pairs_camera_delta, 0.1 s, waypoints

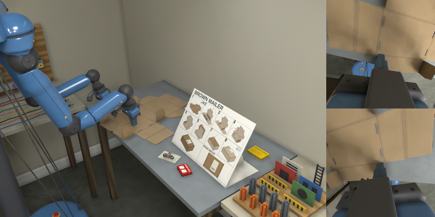R -154 78 1791, 12 71 69, 68 45 -58, 0. L -309 2 1943, 32 80 51, 66 19 -72, 0. Base. Camera 1803, -6 -87 -49

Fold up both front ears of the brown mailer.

R: position x=+24 y=+5 z=+11 rotation rx=-0.2 ry=-0.3 rz=+0.6 | L: position x=+9 y=-1 z=+25 rotation rx=-0.9 ry=+0.1 rz=+0.4 grip=+1 | base forward=+0 left=+0 turn_left=+0.0
